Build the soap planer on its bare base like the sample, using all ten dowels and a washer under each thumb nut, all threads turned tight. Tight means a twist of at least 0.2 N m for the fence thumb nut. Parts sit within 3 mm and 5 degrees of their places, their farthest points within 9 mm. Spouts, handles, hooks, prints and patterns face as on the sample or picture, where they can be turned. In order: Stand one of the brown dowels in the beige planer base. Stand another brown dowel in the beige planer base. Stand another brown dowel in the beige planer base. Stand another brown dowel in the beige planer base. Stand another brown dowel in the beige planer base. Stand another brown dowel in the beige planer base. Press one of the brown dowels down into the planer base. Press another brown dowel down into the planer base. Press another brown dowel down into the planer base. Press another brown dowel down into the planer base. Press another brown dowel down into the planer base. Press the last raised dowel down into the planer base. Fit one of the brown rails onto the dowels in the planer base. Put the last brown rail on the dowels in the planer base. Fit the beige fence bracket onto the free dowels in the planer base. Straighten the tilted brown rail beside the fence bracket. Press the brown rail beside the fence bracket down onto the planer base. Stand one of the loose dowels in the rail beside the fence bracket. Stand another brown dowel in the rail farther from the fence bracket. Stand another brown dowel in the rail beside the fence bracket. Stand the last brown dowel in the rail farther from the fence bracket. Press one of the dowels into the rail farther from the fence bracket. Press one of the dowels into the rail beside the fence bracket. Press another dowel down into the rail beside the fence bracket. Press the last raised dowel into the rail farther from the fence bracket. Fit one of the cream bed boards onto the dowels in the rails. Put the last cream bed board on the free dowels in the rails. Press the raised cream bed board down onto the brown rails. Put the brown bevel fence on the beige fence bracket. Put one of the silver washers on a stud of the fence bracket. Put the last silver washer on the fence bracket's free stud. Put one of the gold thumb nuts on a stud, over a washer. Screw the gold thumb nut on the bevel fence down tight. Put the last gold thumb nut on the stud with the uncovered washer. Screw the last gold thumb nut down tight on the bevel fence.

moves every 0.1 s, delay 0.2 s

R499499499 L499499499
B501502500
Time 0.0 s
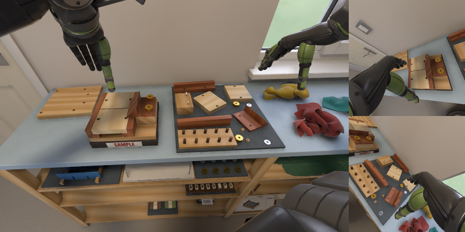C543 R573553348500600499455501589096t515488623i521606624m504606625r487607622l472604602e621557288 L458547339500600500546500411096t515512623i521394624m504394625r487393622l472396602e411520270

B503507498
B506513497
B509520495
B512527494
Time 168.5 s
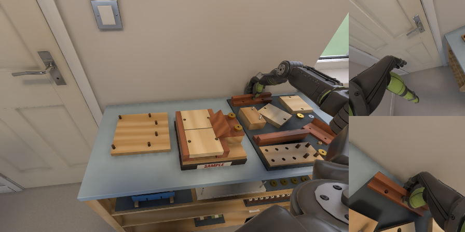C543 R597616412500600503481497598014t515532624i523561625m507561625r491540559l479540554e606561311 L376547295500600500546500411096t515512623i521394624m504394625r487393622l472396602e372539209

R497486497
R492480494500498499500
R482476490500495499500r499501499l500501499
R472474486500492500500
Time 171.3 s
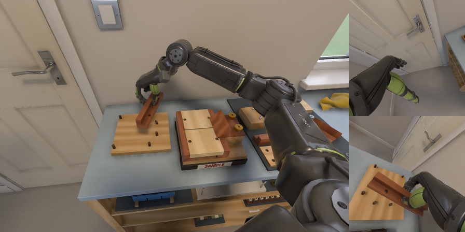C543 R471594366496600500401496516014t515532624i523561625m507561625r490542556l478542551e564565335 L376547294500600500546500411096t515512623i521394624m504394625r487393622l472396602e372539209

R453511483501487501500
R457510485500488501500
R466511488500490500500
R476512491500493500500e475502497
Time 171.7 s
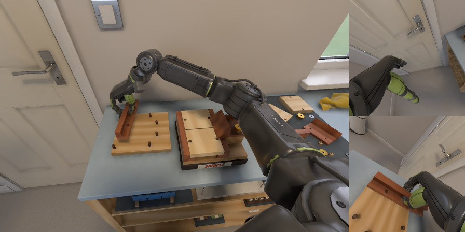C543 R450600359496600499400496496014t515532624i523561625m507561625r490542556l478542551e545568336 L376547294500600500546500411096t515512623i521394624m504394625r487393622l472396602e372539209

R487511494500496501500
R496508498
R501505500
hold
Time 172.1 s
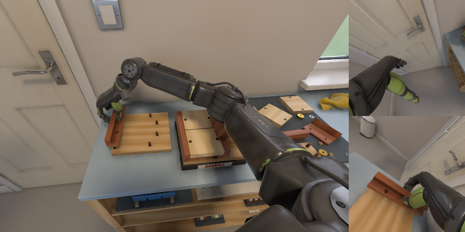C543 R443606357496600499401496489014t515532624i523561625m507561625r490542556l478542551e538569335 L376547294500600500546500411096t515512623i521394624m504394625r487393622l472396602e372539209

hold
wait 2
R502499499
R504499500
hold
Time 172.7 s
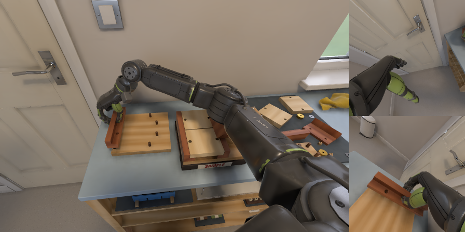C543 R443606356496600499401496489014t515532624i523561625m507561625r490542556l478542551e538570335 L376547294500600500546500411096t515512623i521394624m504394625r487393622l472396602e372539209

hold
hold
Ri499490497m499489495r500501500
hold
hold
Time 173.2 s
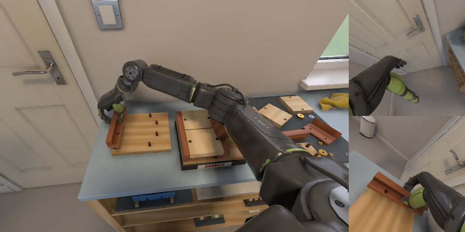C543 R443606357496600499401496489014t515532624i523561625m507561625r490542556l478542551e538570335 L376547294500600500546500411096t515512623i521394624m504394625r487393622l472396602e372539209

hold
hold
R501500499502500499500
R501501499503501498500
R501502499
